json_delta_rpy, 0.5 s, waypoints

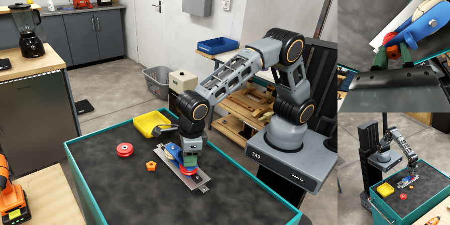R 537 -115 71, 0 0 -100, -63 -78 0, 32. Base. Camera 975 249 598, -59 -61 -54, -72 69 0

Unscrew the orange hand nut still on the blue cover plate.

{"arm": {"position": {"x": -0.2, "y": -0.1, "z": -0.2}, "rotation": {"roll": 0.0, "pitch": 0.0, "yaw": 12.9}, "grip": 0.50}}
